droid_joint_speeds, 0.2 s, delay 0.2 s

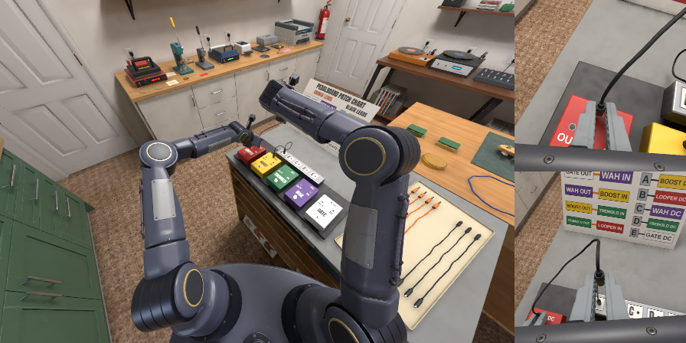R joints -30 48 4 60 -66 65 75, 678 -50 300, 67 -32 -67, -43 -90 0, 10. L joints 17 66 46 66 -74 34 13, 745 93 95, 62 -31 -72, -46 -89 0, 10. Torso joints 578. Base. Camera 51 10 688, 64 8 -77, 12 -99 0

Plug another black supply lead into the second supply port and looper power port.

[0.00, 0.01, 0.00, -0.01, 0.00, 0.00, -0.01, 1.00, 0.02, 0.05, -0.08, 0.04, -0.05, -0.11, 0.06, 1.00, 0.000, 0.000, 0.000, 0.00]
